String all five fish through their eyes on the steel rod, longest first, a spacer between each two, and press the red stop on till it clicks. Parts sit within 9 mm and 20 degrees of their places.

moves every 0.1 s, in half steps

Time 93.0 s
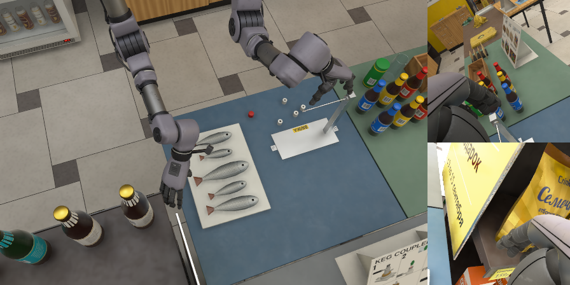C565 R490790341506599490465493407096t515488623i526605624m505606625r484606622l460602603e451725437 L597717388505599487408500461096t515512623i526395624m505394625r484394622l460398603e539712446

hold
R496506507498496499500 L497500509497504501500
R487516519496490501500 L490502524492508499500
R477526537492482504500 L481502544487514500500
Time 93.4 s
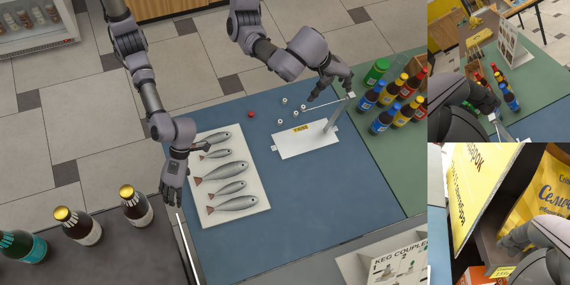C565 R488792344506599488470491405096t515488623i526605624m505606625r484606622l460602603e449726440 L595717392505598483406499465096t515512623i526395624m505394625r484394622l460398603e537714448

R470530547490476505500 L476500559484518499500
R468528552488474504500 L479496563484516497500
R468522552486474504500 L488496540490510499500
R477514537489480502500 L497496516
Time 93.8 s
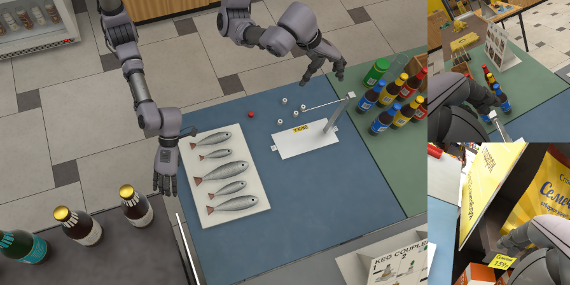C565 R481797354506598480489481402096t515488623i526605624m505606625r484606622l460602603e440731454 L592716402504596472403496475096t515512623i526395624m505394625r484394622l460398603e530721459

R490506516
hold
hold
hold
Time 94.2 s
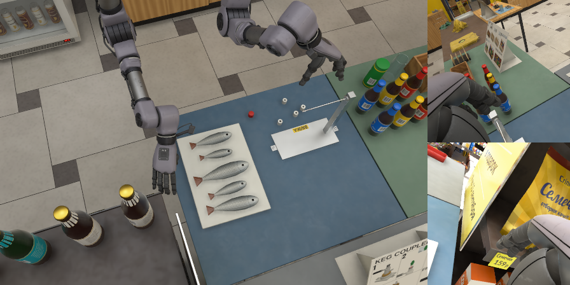C565 R481798355506598479491480402096t515488623i526605624m505606625r484606622l460602603e438732457 L592716402504596473403496475096t515512623i526395624m505394625r484394622l460398603e530721459

B500495495
R500500500 B500482481
B499466465
B498454453
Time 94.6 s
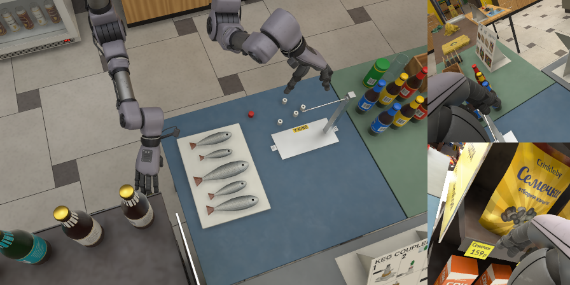C565 R461798352504598479484480403096t515488623i526605624m505606625r484606622l460602603e429732457 L575716391501596473402496482096t515512623i526395624m505394625r484394622l460398603e521721454

B498452452
B499457457
B500471470
B500486485
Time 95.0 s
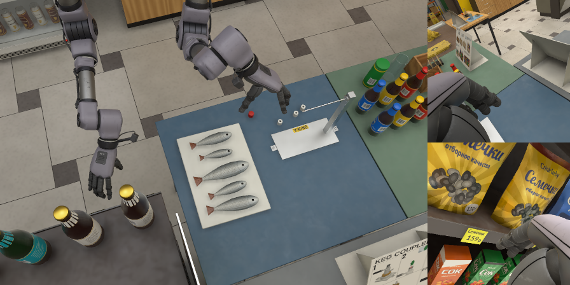C565 R428798351502598479473480406096t515488623i526605624m505606625r484606622l460602603e407732459 L546716376498596473400496493096t515512623i526395624m505394625r484394622l460398603e498721444

B501490489
B504479477
B506463461
B507453451
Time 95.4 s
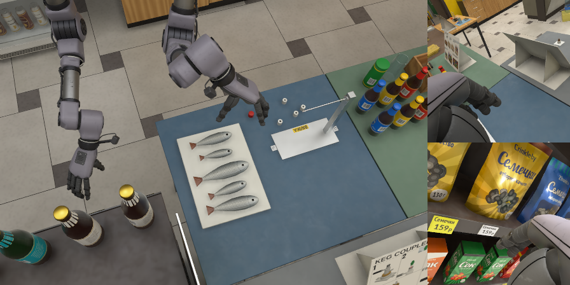C565 R408798350500598479465480408096t515488623i526605624m505606625r484606622l460602603e397732459 L527716365496596473400496502096t515512623i526395624m505394625r484394622l460398603e486721439

B508452450
B507460459
B504476475
hold
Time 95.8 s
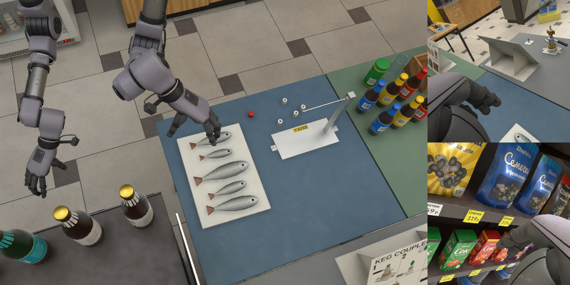C565 R378798352498598479456480413096t515488623i526605624m505606625r484606622l460602603e377732462 L498716354493596474401496512096t515512623i526395624m505394625r484394622l460398603e463721430

hold
hold
hold
hold
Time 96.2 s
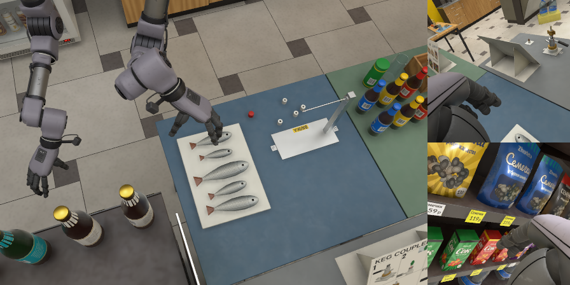C565 R380798352498598479456480412096t515488623i526605624m505606625r484606622l460602603e377732462 L500716355493596474401497512096t515512623i526395624m505394625r484394622l460398603e464721431

hold
hold
E512497
E538492
E572486
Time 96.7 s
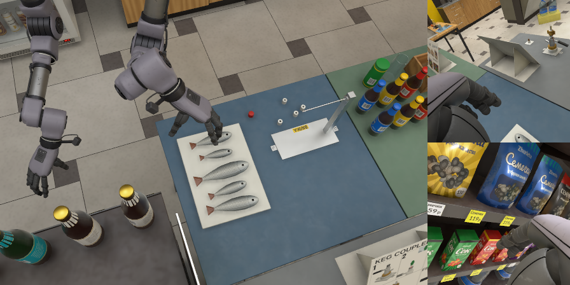C565 R380798352498598479456480413096t515488623i526605624m505606625r484606622l460602603e377732462 L500716355493596474401496512096t515512623i526395624m505394625r484394622l460398603e464721431

E603480
E626475
E637473
E632473
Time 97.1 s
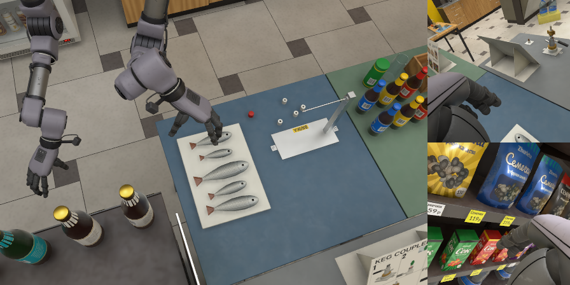C565 R380798352498598479456480413096t515488623i526605624m505606625r484606622l460602603e377732462 L500716355493596474401496512096t515512623i526395624m505394625r484394622l460398603e464721431

E614477
E586483
E551490
hold
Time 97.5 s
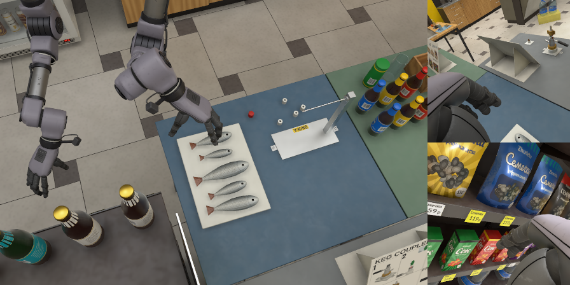C565 R380798352498598479456480413096t515488623i526605624m505606625r484606622l460602603e377732462 L500716355493596474401496512096t515512623i526395624m505394625r484394622l460398603e464721431

hold
hold
hold
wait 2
R500502500 L500502500
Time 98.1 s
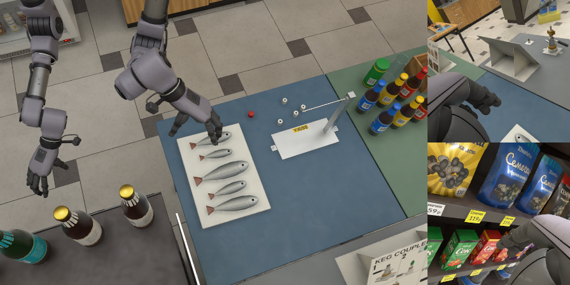C565 R380798352498598479456480413096t515488623i526605624m505606625r484606622l460602603e377732462 L500716355493596473401496512096t515512623i526395624m505394625r484394622l460398603e464721431

R500510500e500510500 L500510500e500510500
R500522500e500524500 L500524500e500524500
R500538500e500536500 L500538500e500538500
R500548500e500540497 L500548500e501544504
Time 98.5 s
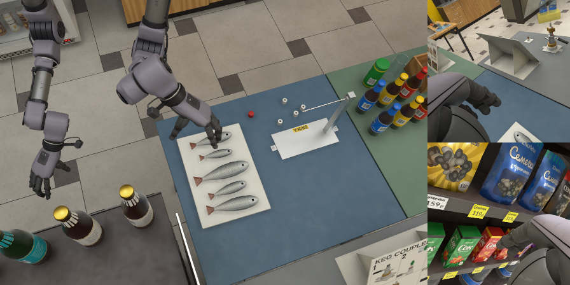C565 R380803352498598479456480412096t515488623i526605624m505606625r484606622l460602603e377736462 L500721355493596474401496512096t515512623i526395624m505394625r484394622l460398603e464726431

R500550500e500540497 L500550500e502544506
R500544500e500540500 L500544500e500542503
R500540500e500540500 L500540500e500540500
R500538500e500540500 L500538500e499540498
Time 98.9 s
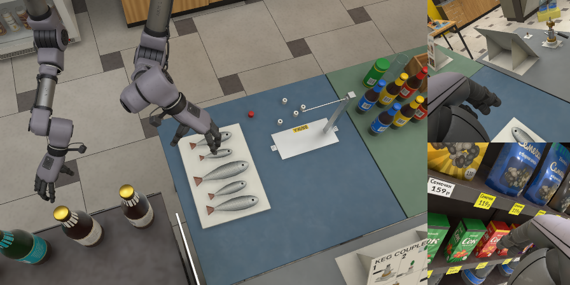C565 R380814352498598479456480413096t515488623i526605624m505606625r484606622l460602603e377745461 L500733355493596474401497512096t515512623i526395624m505394625r484394622l460398603e464735432

R500540500e500540500 L500538500e499540498
R500540500e500540500 L500538500e499540498
R500540500e500540500 L500540500e500540500
R500534500e500542503 L500534500e499540496
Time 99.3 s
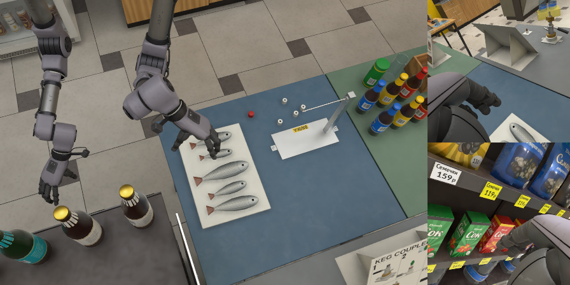C565 R380823352498598479456480413096t515488623i526605624m505606625r484606622l460602603e377754461 L500741355493596474401496512096t515512623i526395624m505394625r484394622l460398603e464744432

R500520500e501534504 L500520500e499530491
R500506500
hold
hold
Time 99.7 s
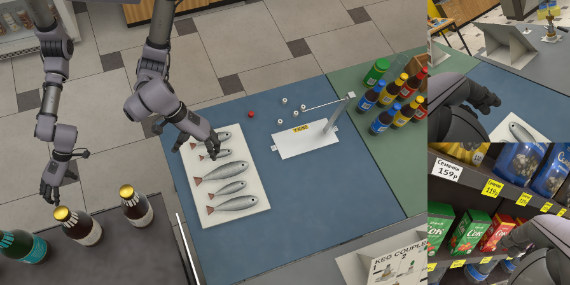C565 R380824352498598479456480413096t515488623i526605624m505606625r484606622l460602603e377759462 L500742355493596473401496512096t515512623i526395624m505394625r484394622l460398603e464748430

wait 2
Lm500501500
Lm500512501r501507501l500501501
Lm500543488r503533498l504518506
Li500501500m500558464r505561474l510548499
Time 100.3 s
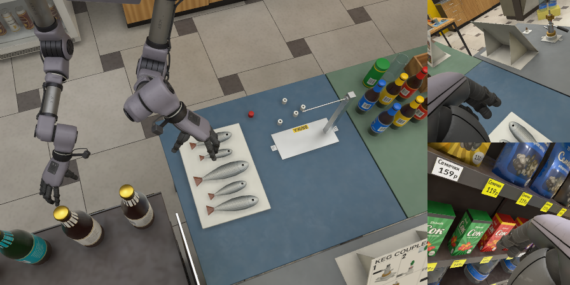C565 R380824352498598479456480413096t515488623i526605624m505606625r484606622l460602603e377758462 L500743355493596473401496512096t515512623i526395624m505401626r484398622l461399604e464748431

Lm500545454r504555452l512562473
Lm500521465r502531449l508543454
Lr500507468l503517459
Lm500502493r500501488l500501479
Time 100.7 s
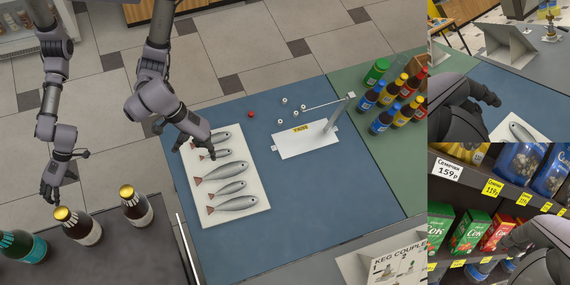C565 R380824352498598479456480413096t515488623i526605624m505606625r484606622l460602603e377758462 L500743355493596474401497512071t515512623i526396624m505456580r489460573l473463572e464748431

Lm500500495
L502504503500504500500t500497501i499507501r500500499l500500497
L510510507500512500500t500494501i499511501
L523520515503520498500t500491501i499513501
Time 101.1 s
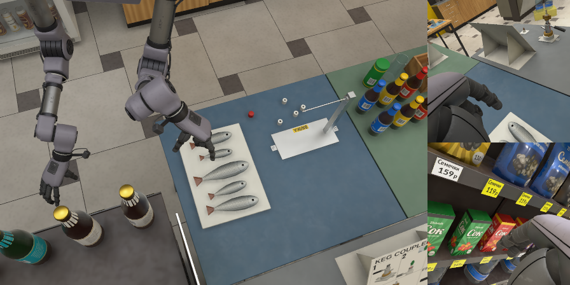C565 R380824352498598479456480413096t515488623i526605624m505606625r484606622l460602603e377758462 L501744355492596474401496516065t515510624i525402625m505456574r489460566l473463559e465749432

L538530522507526493500t500489500i499511500
L549540527511530487500t500489500i499510500
L555546529514528485500t500489500i499511500
L553548533517524483500t500489500i499511500
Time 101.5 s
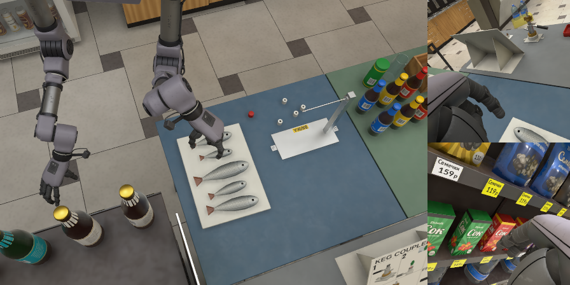C565 R380824352498598479456480412096t515488623i526605624m505606625r484606622l460602603e377758462 L511752361496598483407502536045t515496624i524416626m505456574r489460566l473463559e478755442

L548548537518522480500t500489500i500506500
L542548541521520478500t500489500i500505500
L532544544522518479500t500498500i500503500
L524542547520518480500t501490499i499515498m500500498r500500498l500500499
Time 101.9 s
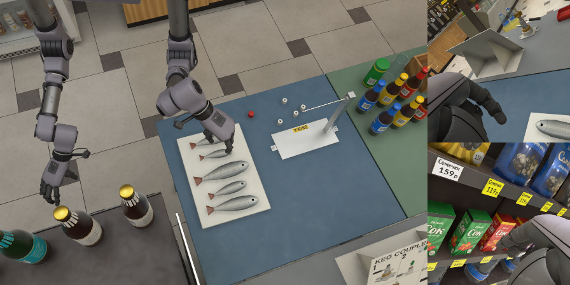C565 R380824352498598479456480412096t515488623i526605624m505606625r484606622l460602603e377758462 L521762370510600498414509551029t515484624i523424626m505456574r489460566l473463559e487758453

L520542552520520480500t500502500i500502500m500501500r500501500l500500501
L517542554520522480500t500499500m500500501r500500501l500500501
L514540554522522482500t499500501m500500501r500500501l500500501
L514538554520520483500
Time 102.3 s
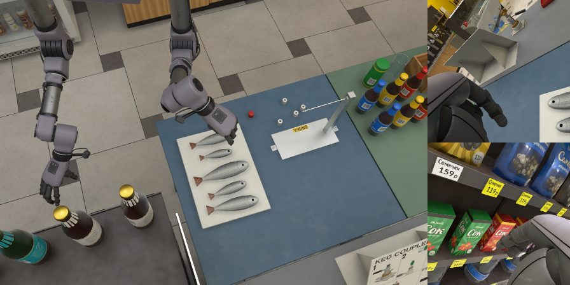C565 R380825352498598479456480412096t515488623i526605624m505606625r484606622l460602603e377758462 L525771383524596511426511566027t515483624i523427626m505457574r489460566l473463560e489759468

L517540554520520483500t500498500
L517540552522520482500
L521542549522522482500
L521536539518518484500
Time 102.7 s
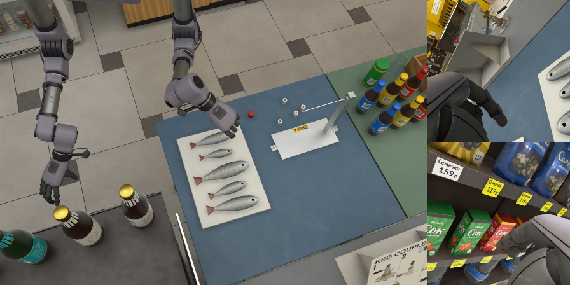C565 R380825352498598479456480412096t515488623i526605624m505606625r484606622l460602603e377758462 L529778393538590520437510577025t515481624i523426626m505456574r489460566l473463560e491758482

L518528529515512487500
L512516516509508491500
hold
L501502502
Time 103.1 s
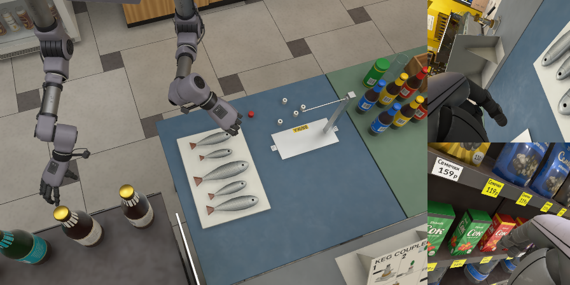C565 R380824352498598479456480412096t515488623i526605624m505606625r484606622l460602603e377758462 L532783399547585524445507583025t515481624i523426626m505456574r489460566l473463560e493757487

L499500498500500500500
hold
hold
L503520490500500497500
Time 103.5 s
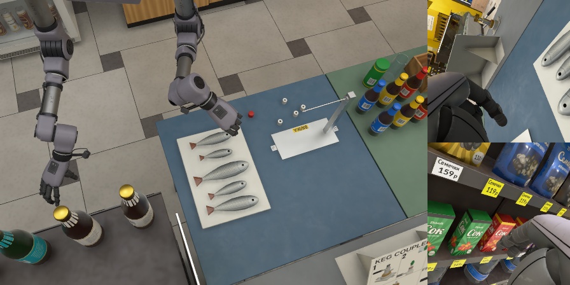C565 R380824352498598479456480413096t515488623i526605624m505606625r484606622l460602603e377758462 L532783399547585524445507583025t515481624i523426626m505456574r489460566l473463560e493757487

L508542477499500496500
L512558465498502497500
L515570455495506496500
L517576451495506496500
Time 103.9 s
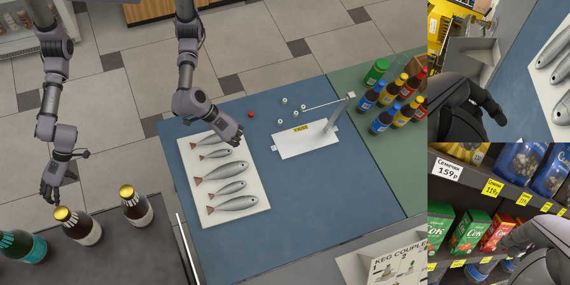C565 R380824352498598479456480413096t515488623i526605624m505606625r484606622l460602603e377758462 L535796391550583523446510584025t515481624i523426626m505456574r489460566l473463560e494758482

L515576450496506498500
L517574451496508501500
L518574453494508502500
L517564468496506501500
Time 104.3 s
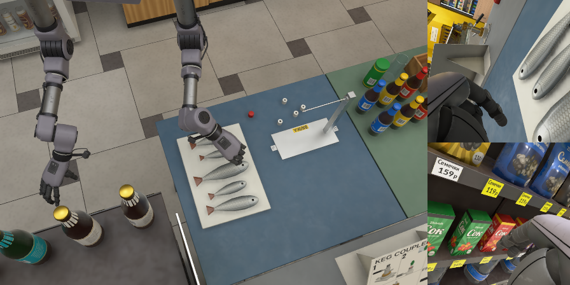C565 R380824352498598479456480413096t515488623i526605624m505606625r484606622l460602603e377758462 L538810382552583519450512586025t515481624i523426626m505456574r489460566l473463560e496759472

L511548485496506501500
L506526495
L503508500
hold
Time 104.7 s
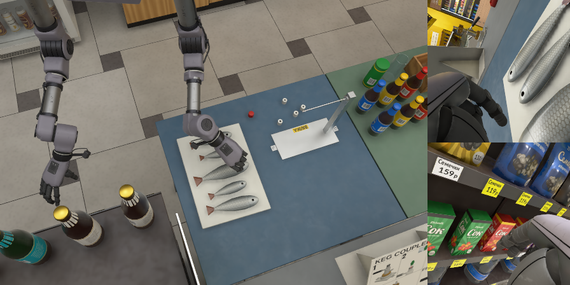C565 R380825352498598479456480413096t515488623i526605624m505606625r484606622l460602603e377758462 L541819379552584515452514587025t515481624i523426626m505456574r489460566l473463560e497758470

hold
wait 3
L503500500
hold
L500500500
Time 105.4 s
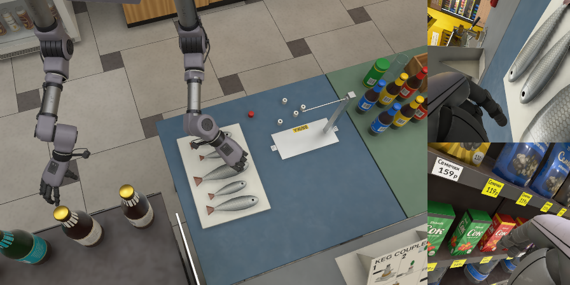C565 R380824352498598479456480413096t515488623i526605624m505606625r484606622l460602603e377758462 L541819379552584515453514587025t515481624i523426626m505456574r489460566l473463560e497758470

hold
hold
L506520501
L511538502t500498500i500502500
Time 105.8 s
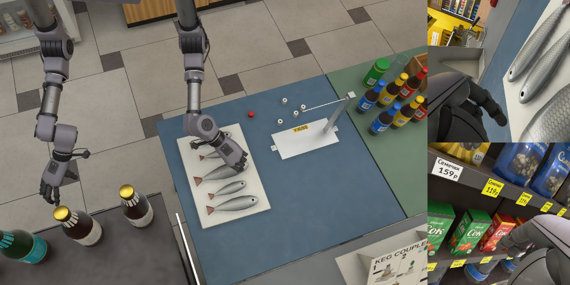C565 R380824352498598479456480413096t515488623i526605624m505606625r484606622l460602603e377758462 L541820379552584515452514587025t515481624i523426626m505456574r489460566l473463560e497758470

L511538502t500495500i500505500
L507530500
L506526501t500496500i500505500
L507522503500500500500t500496500i500505500
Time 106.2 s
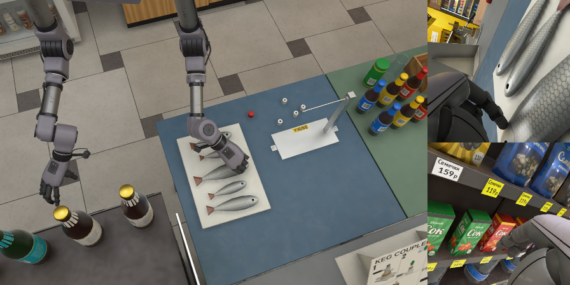C565 R380824352498598479456480413096t515488623i526605624m505606625r484606622l460602603e377758462 L543827379552584515453514587018t515477624i522431626m505456574r489460566l473463560e498758467

L505516504t500501500
Li499505500
Li500505500
Li500505500
Li499506500
hold
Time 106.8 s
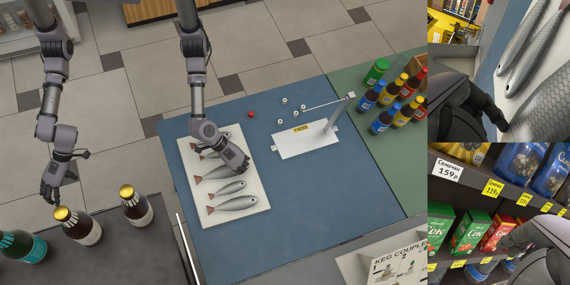C565 R380824351498598479456480413096t515488623i526605624m505606625r484606622l460602603e377758462 L544827378553584514453515587019t513480624i522435626m505456574r489460566l473463560e498758467

Li499507499
Lt502498500i499508499
Li499508499
Li499508499
Li499510499
hold
Li499511498
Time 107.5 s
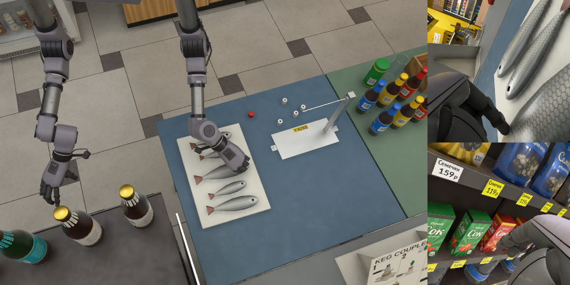C565 R380824351498598479456480413096t515488623i526605624m505606625r484606622l460602603e377758462 L544827377553584514453516587019t513482625i522438628m505456574r489460566l473463560e498758467

Li499511498
L498518514t503488498i499517494m500500499r500500499l500500499
Lt503486498i499518494m500500497r500500497l500500498
L499516516504498499500t503484497i499519493l500500497
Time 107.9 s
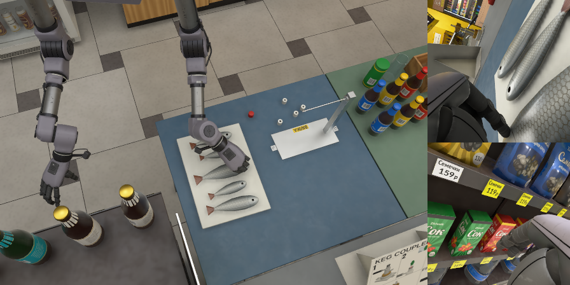C565 R380824351498598479456480413096t515488623i526605624m505606625r484606622l460602603e377758462 L544827377553584514453516587013t513477624i521442627m505456573r489460565l473463559e498758466

L496504515507500493500t503488498m500500497r500500497
L494484512509502486500t502492499i499513495m500500497r500499497l500500498
L501456509512504476500t502499500i500505498l500499498
L512436503511502467500t501500501i500501501m500500499r500499499l500499499
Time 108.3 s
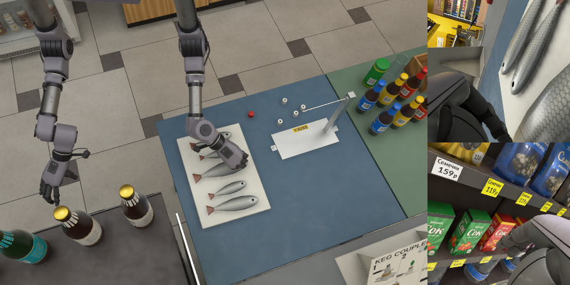C565 R380824352498598479456480413096t515488623i526605624m505606625r484606622l460602603e377759462 L544823380562577518456515588000t515468623i520456622m505456569r489459561l473462556e497759468

L518428504512500465500t501498500i500502500
L520428508513500463500t500502502i501494503m500500505r500501505l500501504
L524430510512498462500t500499501i501495502
L520452508507498473500t500496501
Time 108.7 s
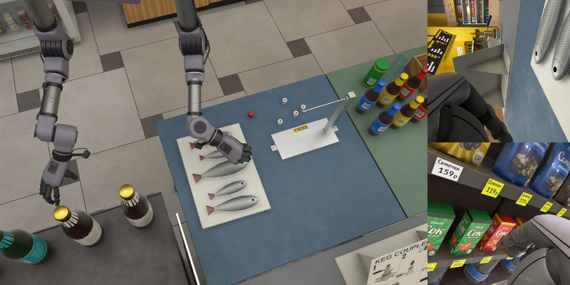C565 R380824352498598479456480413096t515488623i526605624m505606625r484606622l460602603e377759462 L549806381579556524460519590000t515469624i521451625m505457573r489460565l473463558e497758469

L510478503t500494500
Lt500494500
Lt500494500
Lt500498500i501496500
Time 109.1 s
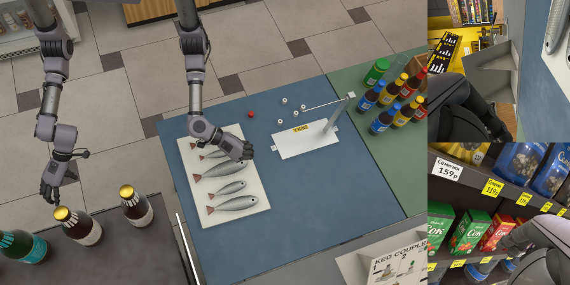C565 R380824352498598479456480413096t515488623i526605624m505606625r484606622l460602603e377758462 L551803382582551525461519590000t515463625i521450625m505456574r489460566l473463559e498758469

L494506499497500507500t500502500i501492500
L490514500495500513500t500507500i501486502
L486518501494500519500t500510500i502485501
L482520498492500520500t500511500i501488500
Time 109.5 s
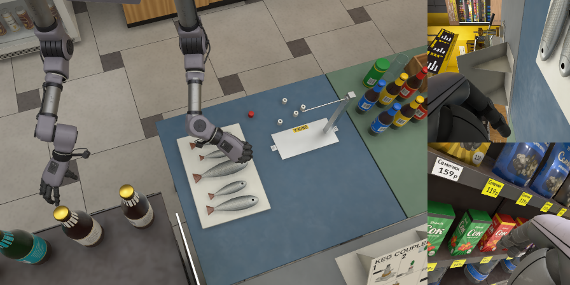C565 R380824352498598479456480413096t515488623i526605624m505606625r484606622l460602603e377758462 L548806382577559523459519589005t515468625i522438627m505456574r489460566l473463559e497758470

L482520498494500519500t500511500i501490499
L483520500494500519500t500512500i501490499
L483522500492500520500t500512500i501489499
L484522499494500519500t500509500i501492500
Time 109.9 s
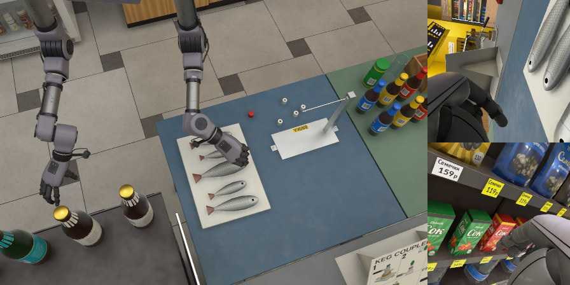C565 R380824352498598479456480413096t515488623i526605624m505606625r484606622l460602603e377758462 L544811381568571520456517588025t515481625i523425626m505456574r489460566l473463559e496759471

L484522499494500519500
L486524498492500520500i500498500
L490524500492500520500
L498522501494500516500
